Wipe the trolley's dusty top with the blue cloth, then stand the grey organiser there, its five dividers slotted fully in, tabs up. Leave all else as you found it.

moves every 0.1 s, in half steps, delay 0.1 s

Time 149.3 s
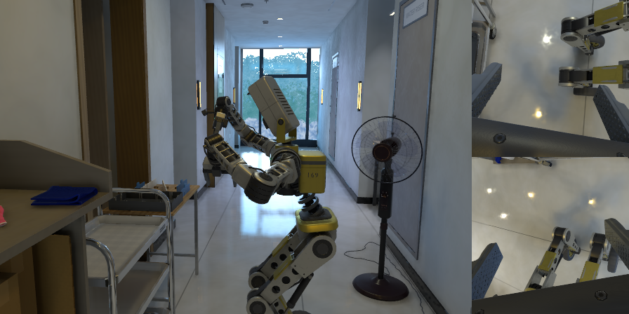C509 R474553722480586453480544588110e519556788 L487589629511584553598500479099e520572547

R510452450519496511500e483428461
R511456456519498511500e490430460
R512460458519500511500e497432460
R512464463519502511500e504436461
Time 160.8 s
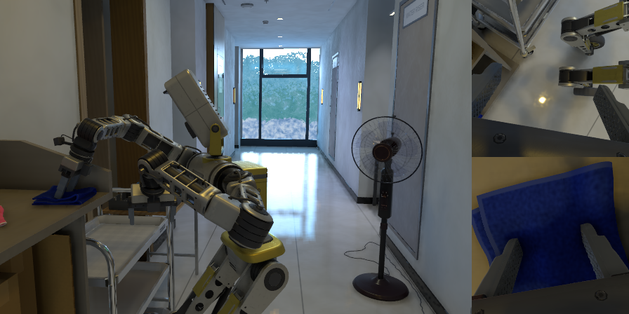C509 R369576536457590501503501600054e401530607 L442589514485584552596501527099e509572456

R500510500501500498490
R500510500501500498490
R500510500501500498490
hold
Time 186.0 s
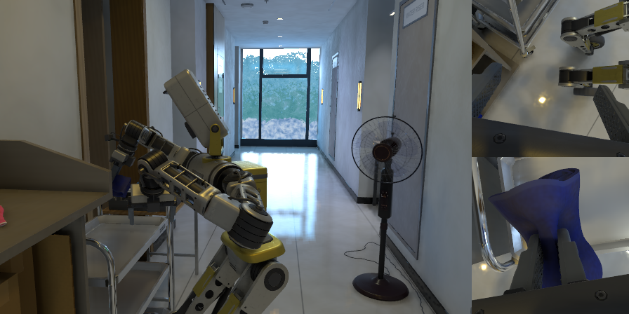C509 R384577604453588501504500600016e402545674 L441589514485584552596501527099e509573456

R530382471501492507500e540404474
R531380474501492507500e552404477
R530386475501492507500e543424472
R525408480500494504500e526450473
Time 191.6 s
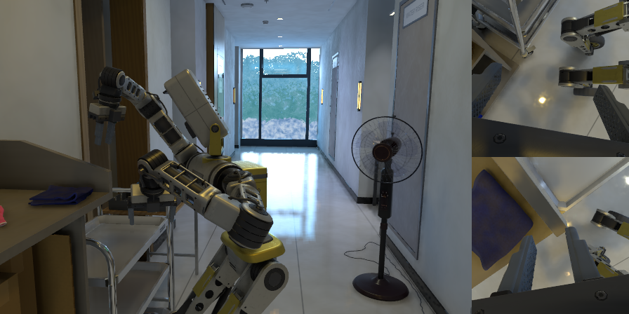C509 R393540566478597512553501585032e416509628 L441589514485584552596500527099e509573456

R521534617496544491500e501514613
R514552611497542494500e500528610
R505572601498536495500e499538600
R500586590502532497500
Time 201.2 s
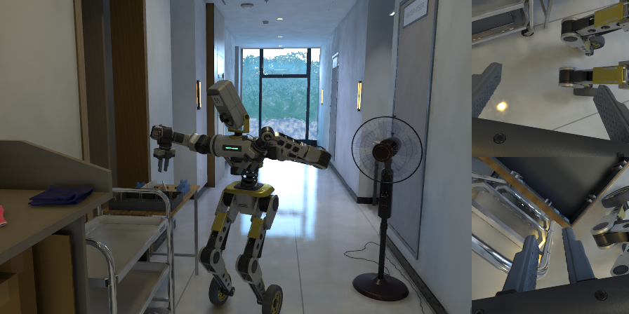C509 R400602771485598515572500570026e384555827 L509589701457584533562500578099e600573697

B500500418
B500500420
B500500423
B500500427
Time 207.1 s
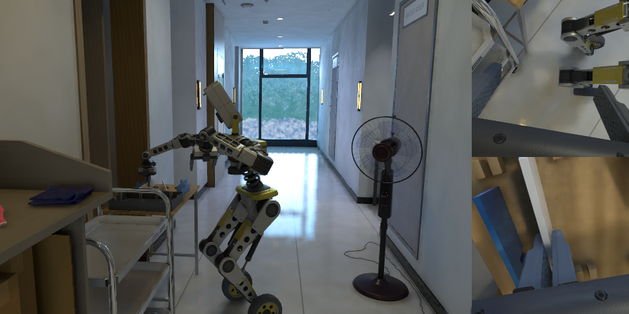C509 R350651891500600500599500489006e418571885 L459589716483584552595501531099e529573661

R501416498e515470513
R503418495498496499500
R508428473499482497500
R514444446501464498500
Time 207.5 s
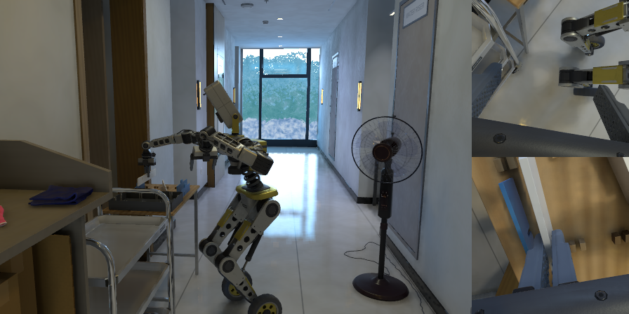C509 R350636890499600500599501489006e422566889 L459589716483584552595501531099e529573661

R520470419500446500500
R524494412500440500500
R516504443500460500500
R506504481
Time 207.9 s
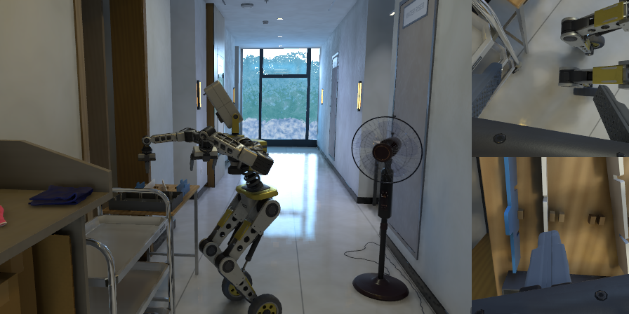C509 R354626875500600500597500525000e425565891 L459589716483584552595501531099e529573661

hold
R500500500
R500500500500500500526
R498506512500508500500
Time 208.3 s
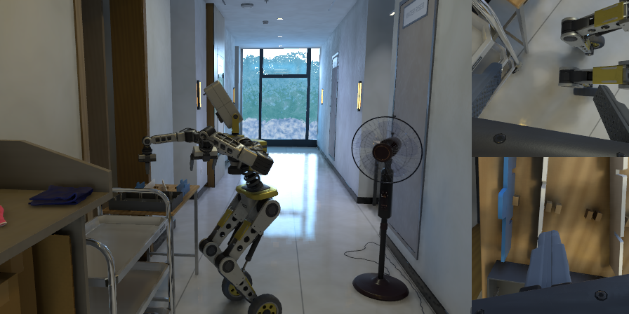C509 R355627873500600500595500531000e425565891 L459589716483584552595501531099e529573661

R495512529500518500500
R490520550500528500500
R486528566500538500500
R486526561500536500500
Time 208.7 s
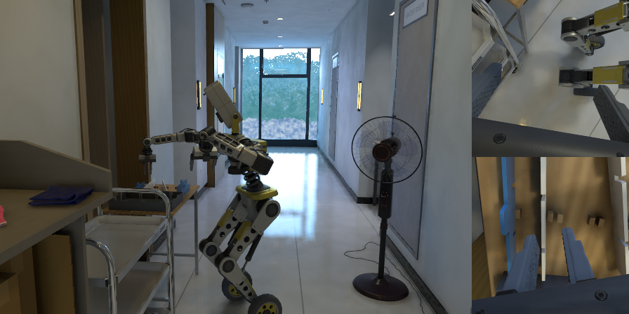C509 R354628877500600500597500522026e425565891 L459589716483584552595501531099e529573661

R491520545500528500500
R495510525500516500500
hold
hold
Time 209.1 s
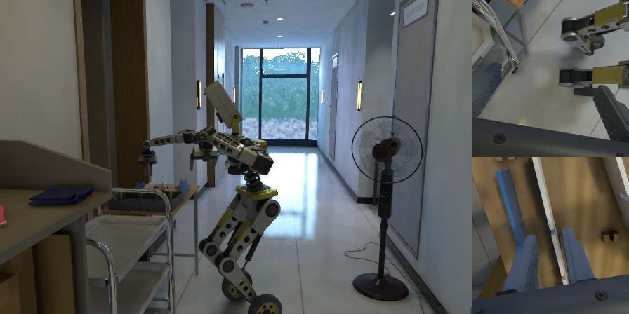C509 R352633888500600500600500499026e423567890 L459589716483584552595501531099e529573661

R500518500
R499536502
R500550500
R500554500
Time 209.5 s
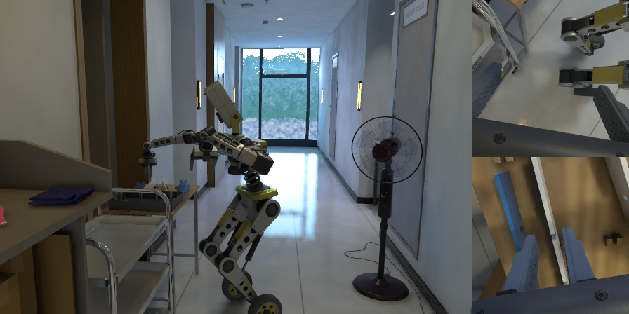C509 R352637889500600500600500498026e422567889 L459589716483584552595501531099e529573661

R500556500
R500552500
R500546500
R500538500
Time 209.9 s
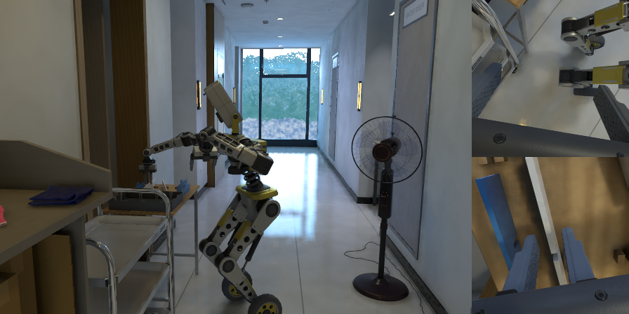C509 R352649889500600500600500498026e420571887 L459589716483584552595501531099e529573661

R500522500
R500508500
hold
R498500499500500500474
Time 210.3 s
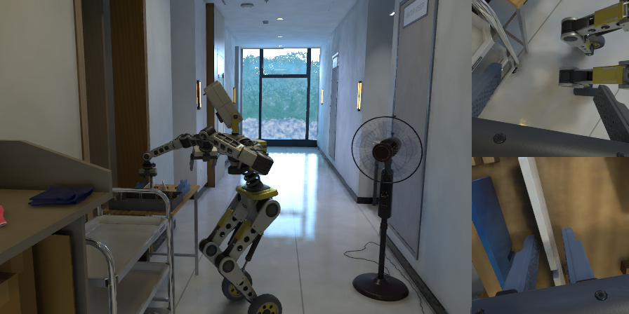C509 R352654889500600500600500498026e419573886 L459589716483584552595501531099e529573661

hold
hold
hold
hold
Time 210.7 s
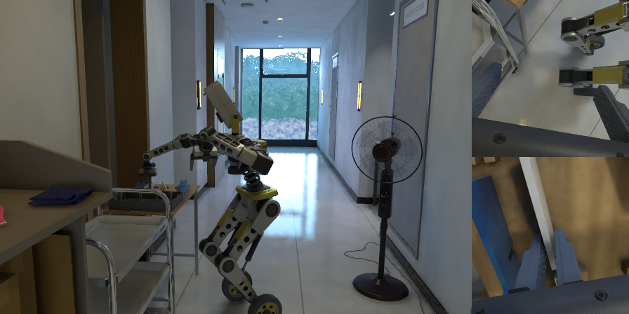C509 R352654889500600500600500498005e419573886 L459589716483584552595501531099e529573661

hold
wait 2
R500480500e506486506
R500458500e510478510
R500434500
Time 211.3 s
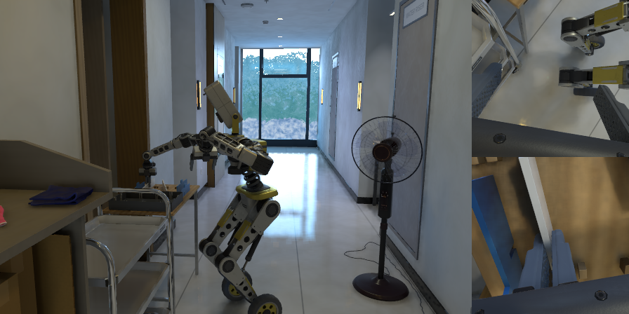C509 R352652889500600500600500498006e419572886 L459589716483584552595500531099e529573661

R502420501
R501410498500498500500
R504412489500494500500
R509432459500474500500
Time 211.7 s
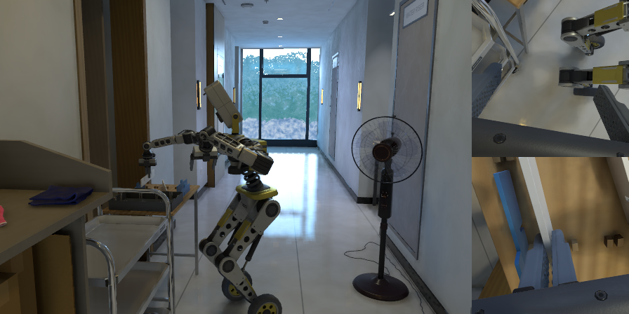C509 R352637889500600500600500499006e423567890 L459589716483584552595501531099e529572661

R518456427501454498500
R524480404501438498500
R527496394500430500500
R528504389498426499500e491492491
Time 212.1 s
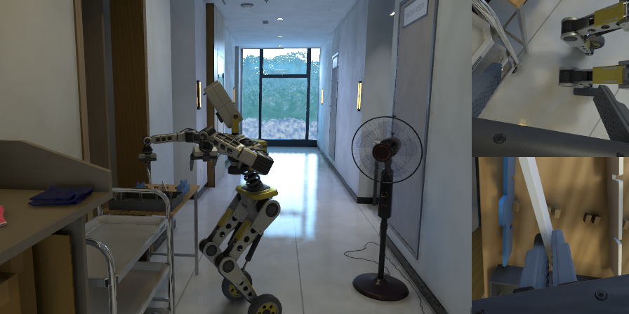C509 R355626875500600501596500529006e425565892 L459589716483584552595500531099e529572661

R528506385498426499500e482486483
R528504385498428499500
R529506388500428500500
R529506388500426500500
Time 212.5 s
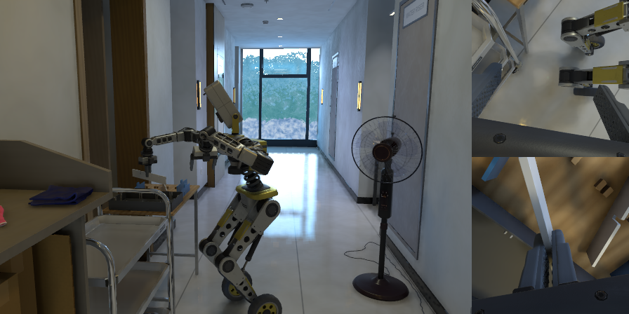C509 R361627851500600500567500574006e422563889 L459589715483584552595501531099e529572661

R529504388498428499500
R529504388498440499500e461484451
R527506391500456500500
R522516412500476500500
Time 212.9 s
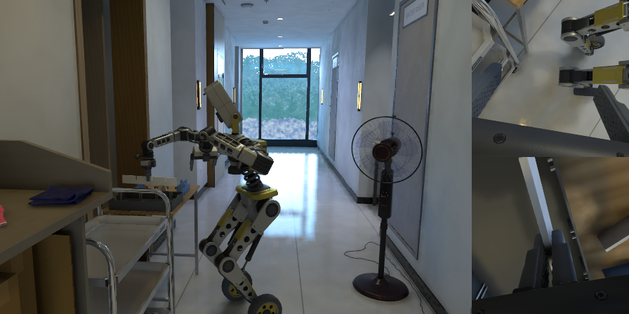C509 R367628827500600500522500598006e415561880 L459589716483584552595501531099e529572661

R516528438
R507534467
R502534488
R501522498
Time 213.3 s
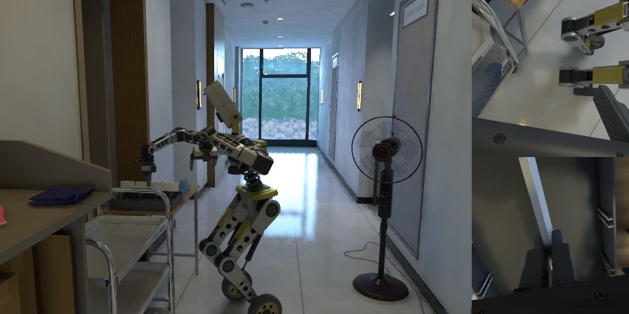C509 R371634812500600500511500599006e409561872 L459589716483584552595501531099e529572661

hold
R500500500
hold
hold
R498504499500500496500
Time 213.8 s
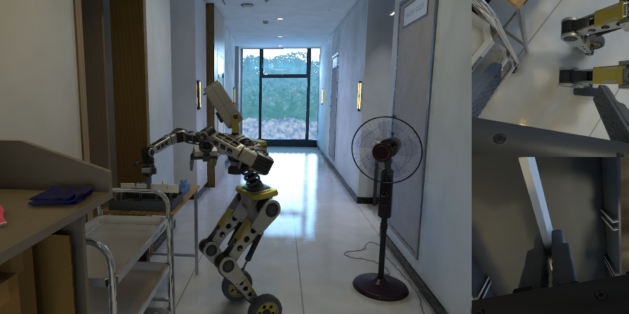C509 R371637812500600500511500599006e408562871 L459589716483584552595501531099e529572661

R497510496501500494500
R499512497501500494500
R500510500
R499510502
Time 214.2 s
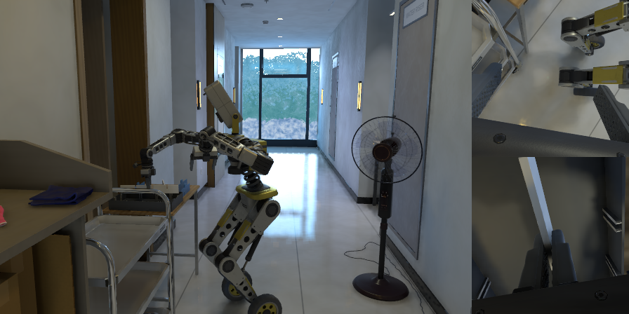C509 R371639812504600501511499599006e407563869 L459589715483584552595501531099e529572661

R497512501
R497510501
R496506500
R497504501
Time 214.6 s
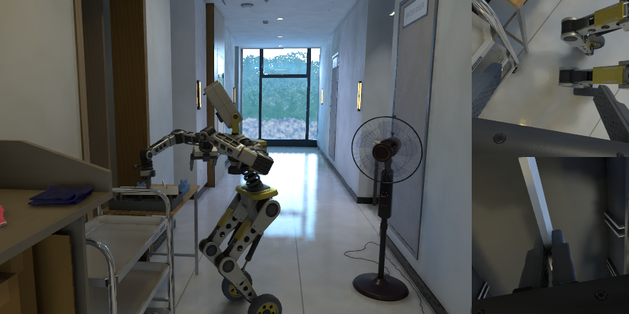C509 R370641812504600500511499599006e407564869 L459589716483584552595501531099e529572661

R500506500500500504500
R502510501
R503514499500500504500
R501520498e497500494
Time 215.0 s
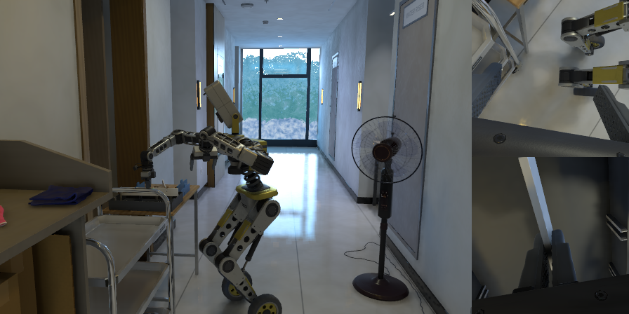C509 R370643812502600500511499599006e407565869 L459589716483584552595501531099e529572661

R502524501
R500526500
R500530500
R500530500
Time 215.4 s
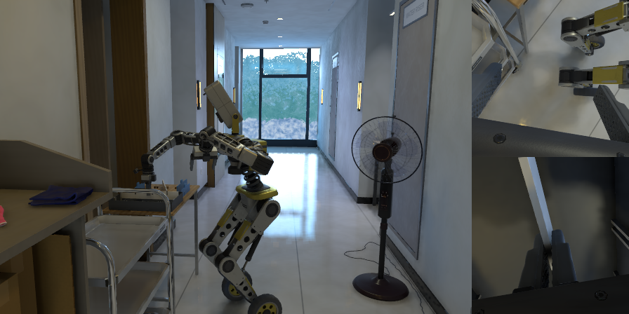C509 R370648812501600500511499599006e407566868 L459589716483584552595501531099e529573661

R500526500
R500522500
R500518500
R500512500
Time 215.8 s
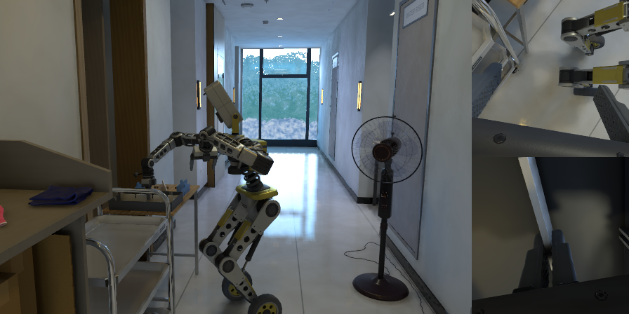C509 R370653812501600500511499599006e406568867 L459589716483584552595501531099e529573661

hold
hold
R502512501500500500521
hold
hold
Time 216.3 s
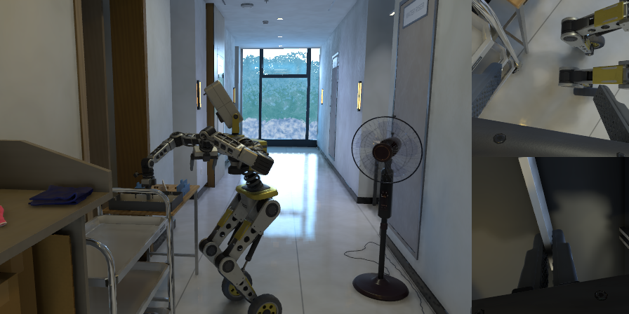C509 R370654812501600501511499599020e406569867 L460589716483584552595501531099e529573661

hold
R500488500
R500470500
R498444499
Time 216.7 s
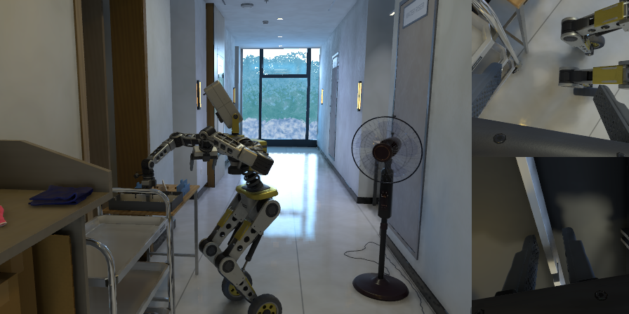C509 R370655812501600501511499599027e406569867 L459589715483584552595501531099e529573661

R500418500e508466514
R501408514500488500500e516462525
R507418541500468500500
R510446568500450500500
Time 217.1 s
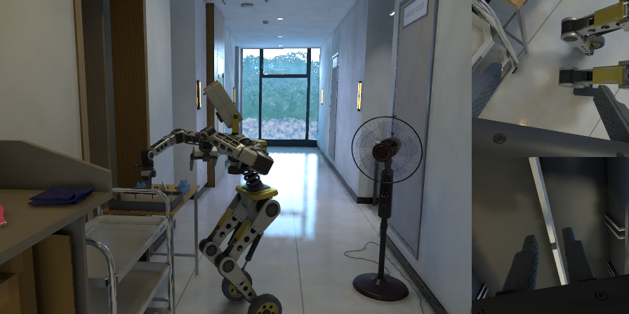C509 R370638813500600500508500600027e408562871 L459589715483584552595501531099e529572661

R512476585500436500500
R512498594501428498500
R512506596501424498500
R512506596500424500500
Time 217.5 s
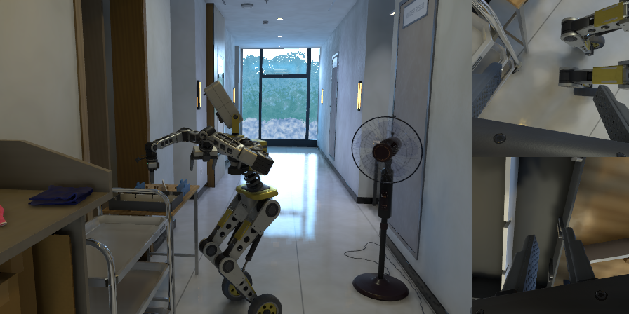C509 R373631830500600500465500594027e418563885 L459589716483584552595501531099e529573661

R514504597500424500500
R514502597500426500500
R512504596500426500500
R514504597502424501500
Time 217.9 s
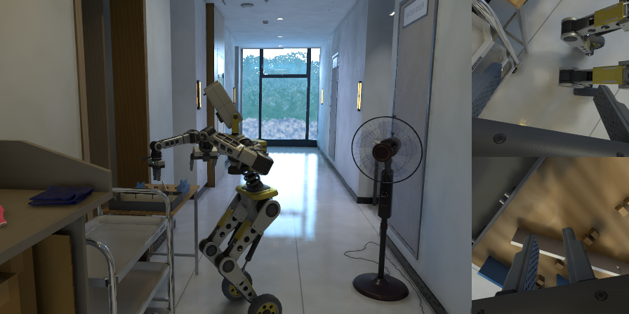C509 R376632851500600499421500561027e431568896 L459589716483584552595501531099e529573661

R514504597502424501500
R513504595503426499500
R511504591501428498500e546522516
R509502578500438500500
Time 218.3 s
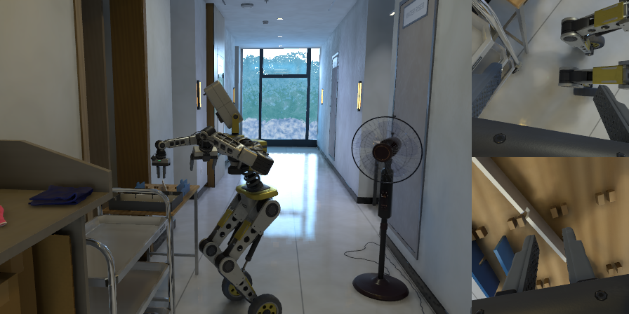C509 R378633869500600500401500517027e443572903 L459589716483584552595501531099e529573661

R508502559500452500500
R507502536502470501500
R503502515
hold
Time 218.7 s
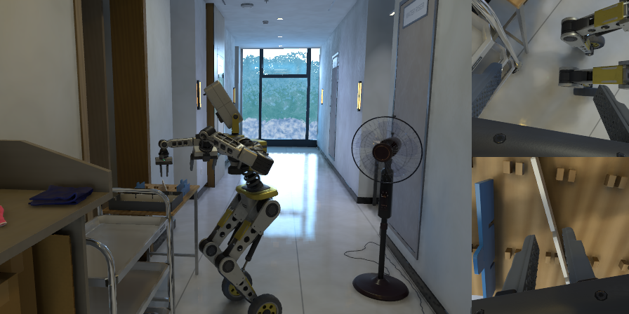C509 R380633884500600500403500475027e450575905 L459589716483584552595501531099e529573661

R498500499
hold
hold
R500518500
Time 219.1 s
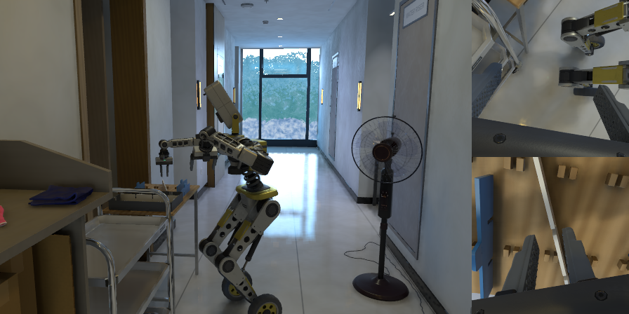C509 R380634885500600500403500474027e450575905 L459589716483584552595501531099e529573661

R500536500
R500550500
R500554500
R500554500
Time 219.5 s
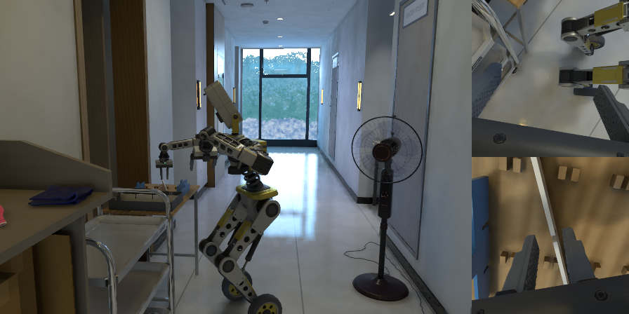C509 R380640885500600500403500474027e449574905 L459589716483584552595501531099e529573661

R500552500
R500548500
R500538500
R500522500
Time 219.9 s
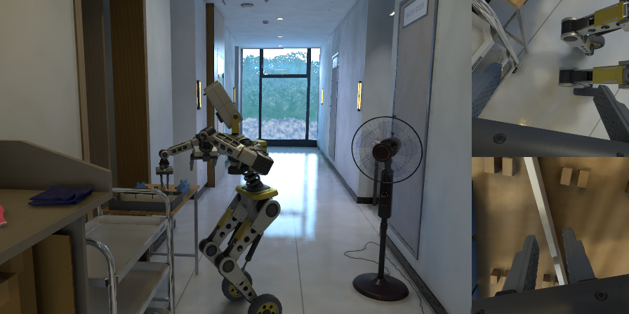C509 R380651885500600500403500474027e446573904 L459589716483584552595501531099e529573661

hold
hold
R500500500500500500473
hold
